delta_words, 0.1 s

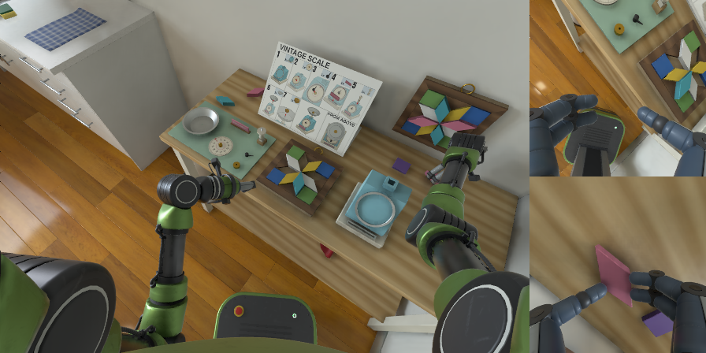R 644 795 472, 0 100 0, -92 0 -39, 27, tips 0 -22 129, 12 22 131, -12 22 130. L -94 679 349, 13 92 36, 96 -20 17, 48, tips 0 33 130, 12 -32 131, -12 -32 131. Base. Camera 1621, 0 86 51, 100 0 0

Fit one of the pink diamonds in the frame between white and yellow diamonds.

R left 3 up 11 tipaway 0 close 15t500509495i500493497m500493497 L right 0 tipaway 0 open 1t500500500i500500500m500500500 B500500500
